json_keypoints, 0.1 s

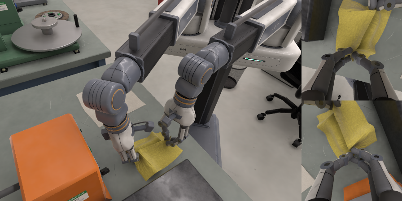R 609 -264 896, -9 20 -98, 94 33 -2, 0, tips 0 -5 144, 12 7 146, -12 3 144. L 535 -162 897, 18 -12 -98, -50 -87 1, 0, tips 0 8 145, 12 -6 147, -12 -7 147. Camera 900 -182 1414, -70 -9 -70, -19 98 6
{"right": {"points": [620.1, -287.4, 1013.0, 599.9, -267.0, 896.1, 618.7, -260.4, 895.7], "thumb": [0.0, -5.3, 144.0], "index": [11.5, 6.7, 146.1], "middle": [-11.5, 3.0, 144.3]}, "left": {"points": [513.5, -148.4, 1013.9, 530.1, -170.8, 896.8, 540.1, -153.5, 896.6], "thumb": [0.0, 8.5, 145.2], "index": [11.5, -5.8, 146.6], "middle": [-11.5, -6.7, 146.7]}}

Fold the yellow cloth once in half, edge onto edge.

{"right": {"points": [620.1, -287.4, 1012.7, 599.8, -267.0, 895.8, 618.6, -260.3, 895.3], "thumb": [0.0, -3.3, 142.0], "index": [11.5, 3.7, 144.1], "middle": [-11.5, 4.0, 144.3]}, "left": {"points": [513.6, -148.4, 1013.5, 530.2, -170.9, 896.3, 540.3, -153.6, 896.1], "thumb": [0.0, 4.8, 143.5], "index": [11.5, -3.0, 144.8], "middle": [-11.5, -2.9, 145.0]}}
